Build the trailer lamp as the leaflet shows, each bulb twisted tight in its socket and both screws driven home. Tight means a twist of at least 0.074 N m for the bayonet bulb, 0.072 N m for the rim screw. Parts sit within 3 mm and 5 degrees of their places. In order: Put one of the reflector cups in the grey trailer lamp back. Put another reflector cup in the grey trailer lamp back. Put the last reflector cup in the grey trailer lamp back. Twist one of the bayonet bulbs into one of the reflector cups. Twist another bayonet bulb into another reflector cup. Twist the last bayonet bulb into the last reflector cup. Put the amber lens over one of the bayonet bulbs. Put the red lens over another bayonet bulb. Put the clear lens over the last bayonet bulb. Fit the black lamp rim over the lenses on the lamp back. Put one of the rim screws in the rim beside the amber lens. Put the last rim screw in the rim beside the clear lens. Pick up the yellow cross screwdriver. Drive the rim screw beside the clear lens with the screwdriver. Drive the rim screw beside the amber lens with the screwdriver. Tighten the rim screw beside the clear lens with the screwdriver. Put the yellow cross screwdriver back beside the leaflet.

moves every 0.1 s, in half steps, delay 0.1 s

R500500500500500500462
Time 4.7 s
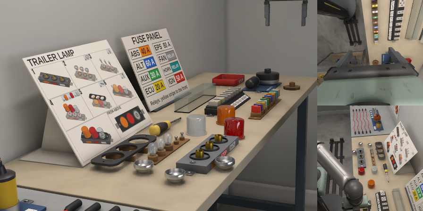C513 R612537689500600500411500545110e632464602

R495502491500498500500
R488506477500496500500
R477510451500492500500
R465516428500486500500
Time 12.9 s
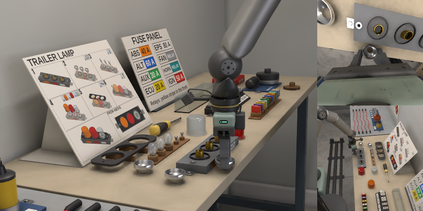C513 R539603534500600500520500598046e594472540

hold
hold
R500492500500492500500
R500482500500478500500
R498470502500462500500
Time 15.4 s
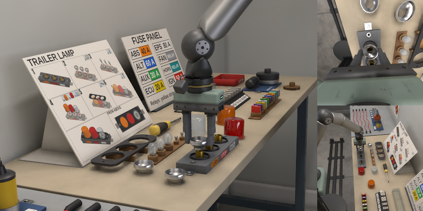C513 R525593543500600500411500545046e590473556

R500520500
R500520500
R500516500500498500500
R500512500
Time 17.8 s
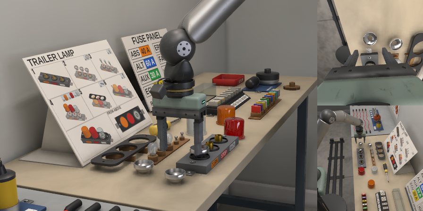C513 R511591520500600500411500545072e582482544

R486512478
R495508491
hold
hold
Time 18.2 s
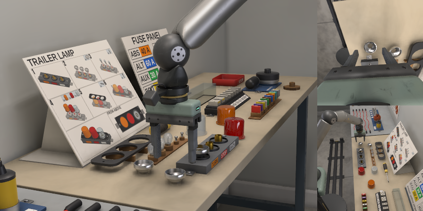C513 R509593517500600500411500545072e580485543

hold
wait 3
R500512500500500500488
R500524502
R500538502
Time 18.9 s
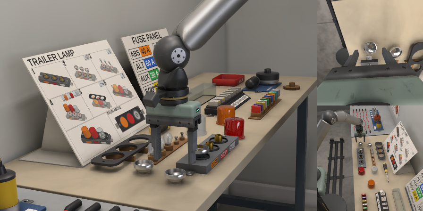C513 R509594517500600500411500545060e580485543

R502544502
R500536500
R500522500
hold
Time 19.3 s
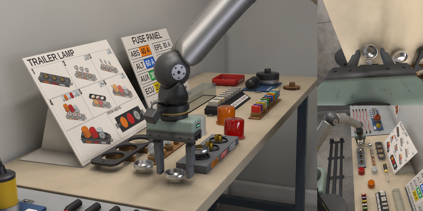C513 R509603517500600500411500545060e576489542

hold
R500500500500500500481
hold
hold
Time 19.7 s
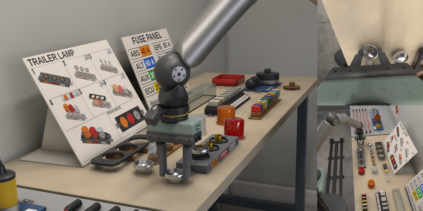C513 R509603517500600500411500545046e576489542

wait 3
R502488502
R505470507
R514452524
R524442543
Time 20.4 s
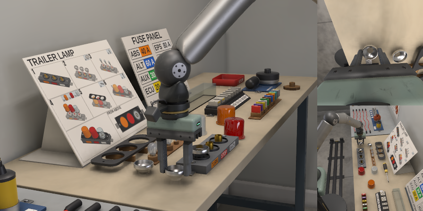C513 R510599518500600500411500545046e579485544

R536450562
R544468577
R547486584e535462548
R549494586
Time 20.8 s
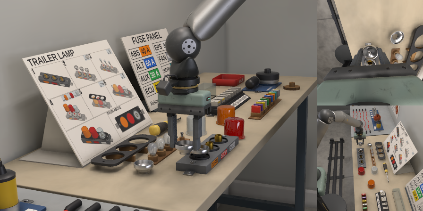C513 R517590531499600500411500545046e587477550

R547498584
R548502582
R541508571
R532512556
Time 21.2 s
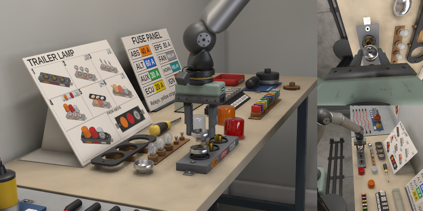C513 R529590552500600500411500545046e595469561

R518514534
R510516517
hold
hold
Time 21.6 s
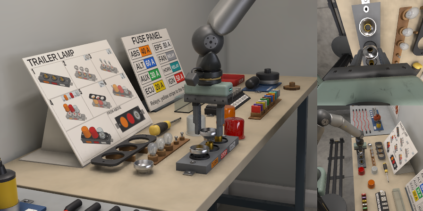C513 R532593558500600500411500545046e595469563

hold
hold
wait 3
R500508502
R500516502
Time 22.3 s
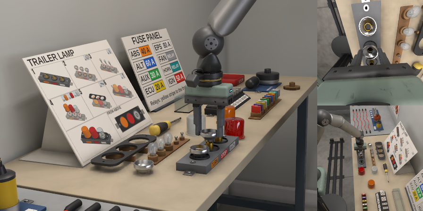C513 R532593558500600500411500545046e595469563

R500520500
R500518500
R500516500
R500512500
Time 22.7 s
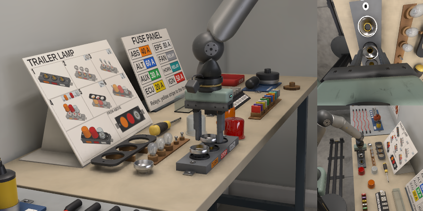C513 R532596558500600500411500545046e593471563

hold
hold
hold
R500500500500500500511
hold
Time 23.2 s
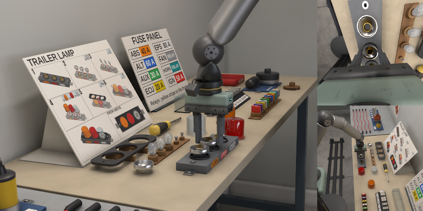C513 R532598558500600500411500545046e592471563

hold
hold
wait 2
R500488500
R494474497
